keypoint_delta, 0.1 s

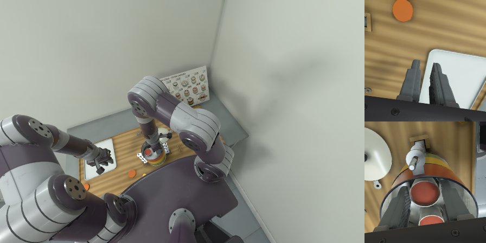R -152 741 271, 0 100 -1, 41 -1 -91, 49. L -417 728 183, 0 100 0, -91 0 -41, 18. Base. Camera 888, 0 85 53, 100 0 0

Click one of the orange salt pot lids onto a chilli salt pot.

R500492501 L504502499462500486537500513 B500500500
